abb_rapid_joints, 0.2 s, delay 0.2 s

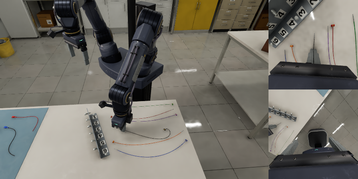R joints -47 40 -6 64 -11 90 43, 439 72 255, 0 0 -100, 0 -100 0, 110. L joints 14 33 -10 89 -17 51 97, 479 395 12, 0 0 -100, -94 -34 0, 0. Torso joints 480. Camera 767 721 634, -57 -50 -66, -66 75 0
T_ROB_R: MoveAbsJ [-47.0,40.0,-6.5,63.7,-10.7,90.0,42.7], vmax, fine, tool0;
T_ROB_R: g_MoveTo 110.0;
T_ROB_L: MoveAbsJ [14.3,33.3,-10.1,89.1,-16.5,51.5,96.9], vmax, fine, tool0;
T_ROB_L: g_MoveTo 0.2;
Set_torso [480.4];

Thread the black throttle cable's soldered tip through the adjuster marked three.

T_ROB_L: MoveAbsJ [14.0,32.9,-10.1,88.8,-16.5,52.2,97.0], vmax, fine, tool0;
T_ROB_L: g_MoveTo 3.6;
